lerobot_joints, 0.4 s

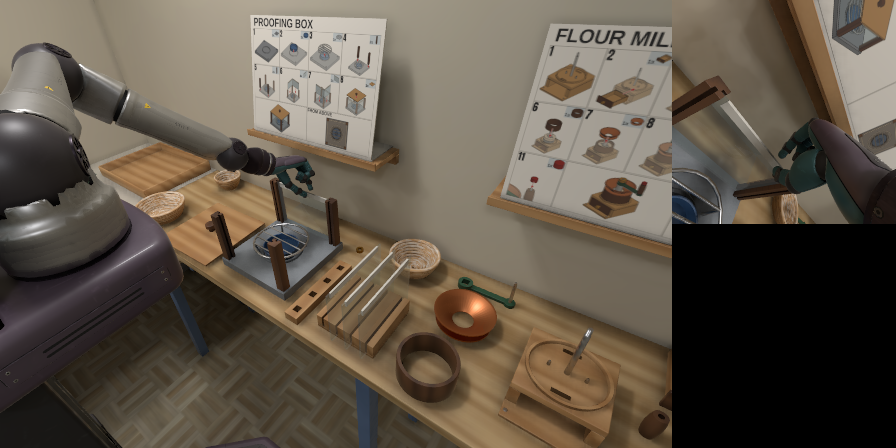R joints -64 85 -51 96 39 -8 15, 614 118 192, 25 -42 -87, 97 5 25, 5, tips 15 32 124, 16 61 126, 6 43 74, -10 40 66, -21 39 59. Torso joints 964. Base. Camera -16 -493 702, 63 51 -59, 60 -80 -6
{"j1.pos": -63.9, "j2.pos": 84.6, "j3.pos": -51.2, "j4.pos": 95.5, "j5.pos": 38.7, "j6.pos": -8.5, "j7.pos": 14.8, "grip.pos": 5, "thumb_x.pos": 14.8, "thumb_y.pos": 32.2, "thumb_z.pos": 124.3, "index_x.pos": 15.8, "index_y.pos": 60.8, "index_z.pos": 125.8, "middle_x.pos": 6.2, "middle_y.pos": 43.2, "middle_z.pos": 73.9, "ring_x.pos": -9.9, "ring_y.pos": 40.2, "ring_z.pos": 65.8, "little_x.pos": -21.2, "little_y.pos": 38.8, "little_z.pos": 59.4, "t1.pos": 964.0, "forward.pos": 0.0, "left.pos": 0.0, "turn_left.pos": 0.0}

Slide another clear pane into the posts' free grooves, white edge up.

{"j1.pos": -43.3, "j2.pos": 72.0, "j3.pos": -37.8, "j4.pos": 109.9, "j5.pos": 2.8, "j6.pos": -42.3, "j7.pos": 13.8, "grip.pos": 5, "thumb_x.pos": 14.7, "thumb_y.pos": 32.3, "thumb_z.pos": 124.3, "index_x.pos": 15.7, "index_y.pos": 60.7, "index_z.pos": 125.8, "middle_x.pos": 6.1, "middle_y.pos": 43.4, "middle_z.pos": 73.2, "ring_x.pos": -10.0, "ring_y.pos": 40.3, "ring_z.pos": 66.0, "little_x.pos": -20.9, "little_y.pos": 38.8, "little_z.pos": 59.4, "t1.pos": 963.8, "forward.pos": 0.0, "left.pos": -0.1, "turn_left.pos": 0.0}
